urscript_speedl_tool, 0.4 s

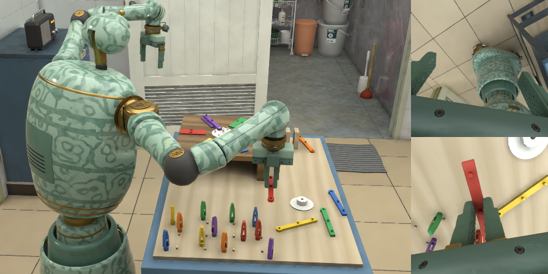R 191 746 1209, 1 100 0, 99 -1 -11, 13. L -223 646 2006, -8 99 -7, 68 0 -74, 110. Base. Camera 864, 0 44 90, 100 -1 0

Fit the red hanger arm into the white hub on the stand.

speedl(in_tool([0.232, -0.165, -0.041, 0.01, -0.01, -1.09]), a=5) # right
rq_move(255) # right
speedl(in_tool([0.000, 0.000, 0.000, 0.00, 0.00, 0.00]), a=5) # left
rq_move(0) # left
set_base([0.000, 0.000, 0.000])
